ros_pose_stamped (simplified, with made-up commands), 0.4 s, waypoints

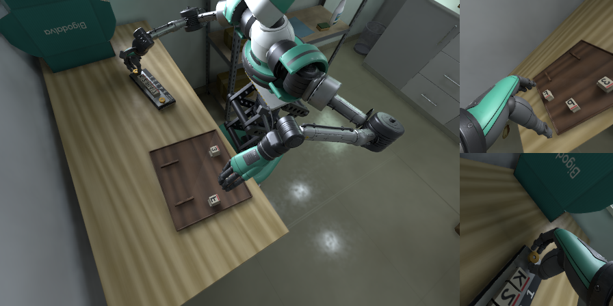R 579 -306 45, 1 1 -100, 53 -85 0, 27, tips 14 25 124, 25 68 125, 6 67 124, -10 41 57, -22 40 52. L 383 416 176, 0 -1 -100, -100 1 0, 96, tips 15 12 123, 21 -106 124, 4 -106 125, -13 -107 122, -28 -104 102. Base. Camera 573 638 786, -27 -42 -86, -91 40 9
right_pose: {position: {x: 0.5794, y: -0.3061, z: 0.0454}, orientation: {x: -0.961, y: -0.275, z: -0.004, w: 0.004}}
right_gripper: {position: 0.0269}
right_thumb: {thumb_x: 0.0137, thumb_y: 0.0255, thumb_z: 0.1244}
right_index: {index_x: 0.0245, index_y: 0.0675, index_z: 0.1250}
right_middle: {middle_x: 0.0056, middle_y: 0.0672, middle_z: 0.1241}
right_ring: {ring_x: -0.0096, ring_y: 0.0408, ring_z: 0.0568}
right_little: {little_x: -0.0221, little_y: 0.0398, little_z: 0.0517}
left_pose: {position: {x: 0.3830, y: 0.4161, z: 0.1756}, orientation: {x: 0.704, y: -0.710, z: 0.002, w: 0.002}}
left_gripper: {position: 0.0960}
left_thumb: {thumb_x: 0.0151, thumb_y: 0.0120, thumb_z: 0.1231}
left_index: {index_x: 0.0211, index_y: -0.1057, index_z: 0.1242}
left_middle: {middle_x: 0.0040, middle_y: -0.1062, middle_z: 0.1253}
left_ring: {ring_x: -0.0125, ring_y: -0.1069, ring_z: 0.1215}
left_little: {little_x: -0.0281, little_y: -0.1044, little_z: 0.1022}
base: {forward: 0.0000, left: 0.0000, turn_left: 0.000}

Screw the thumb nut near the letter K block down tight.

right_pose: {position: {x: 0.5800, y: -0.3060, z: 0.0467}, orientation: {x: -0.913, y: -0.408, z: -0.003, w: 0.004}}
right_gripper: {position: 0.0273}
right_thumb: {thumb_x: 0.0141, thumb_y: 0.0255, thumb_z: 0.1244}
right_index: {index_x: 0.0246, index_y: 0.0681, index_z: 0.1250}
right_middle: {middle_x: 0.0056, middle_y: 0.0669, middle_z: 0.1241}
right_ring: {ring_x: -0.0097, ring_y: 0.0413, ring_z: 0.0574}
right_little: {little_x: -0.0215, little_y: 0.0403, little_z: 0.0524}
left_pose: {position: {x: 0.3832, y: 0.4163, z: 0.1754}, orientation: {x: 0.704, y: -0.710, z: 0.002, w: 0.002}}
base: {forward: 0.0000, left: -0.0001, turn_left: 0.000}
